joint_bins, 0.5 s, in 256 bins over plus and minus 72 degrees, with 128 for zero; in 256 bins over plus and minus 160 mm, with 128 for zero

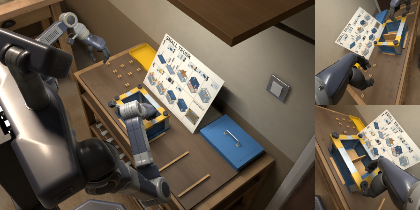R joints 9 35 -66 108 12 -89 36, 405 62 142, 0 0 -100, 87 49 0, 57, tips 10 9 124, 24 80 125, 7 80 125, -10 40 66, -21 39 60. L joints 92 72 -73 84 99 -81 -52, 416 452 220, -1 -1 -100, -76 65 0, 34, tips 15 -22 124, 24 -72 126, 6 -71 125, -10 -40 66, -22 -39 60. Torso joints 655. Base. Camera -32 -646 1222, 38 53 -76, 81 -59 0

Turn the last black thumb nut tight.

125 133 132 120 135 135 122 133 131 131 128 128 128 128 128 128 128 128 128 128 128 128 128 128 128 128 129 128 128 129 92 128 128 128 128 128 128 128 128 128 128 128 128 128 128 128 128 128 128 128
